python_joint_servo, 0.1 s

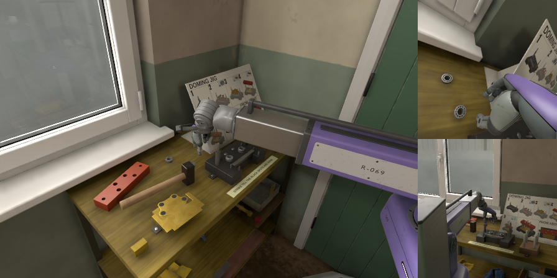R joints 9 91 158 -30 -70 55, 741 -194 830, -4 -1 -100, 50 -87 -1, 36, tips 15 22 122, 24 74 122, 6 73 123, -8 31 78, -18 32 70. Torso joints 525. Base. Camera 479 520 1367, 25 -80 -55, -95 -31 3
arm.servo_j([0.164, 1.583, 0.158, -0.531, -1.221, 0.967])
arm.gripper.move(0.036)
arm.move_thumb(0.015, 0.022, 0.122)
arm.move_index(0.024, 0.074, 0.122)
arm.move_middle(0.006, 0.073, 0.123)
arm.move_ring(-0.008, 0.031, 0.078)
arm.move_little(-0.018, 0.032, 0.070)
torso.move(0.525)
base.move(0.000, 0.000, 0.000)

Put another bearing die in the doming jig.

arm.servo_j([0.127, 1.556, 0.164, -0.536, -1.201, 1.025])
arm.move_index(0.024, 0.074, 0.123)
arm.move_ring(-0.008, 0.031, 0.077)
arm.move_little(-0.018, 0.032, 0.071)
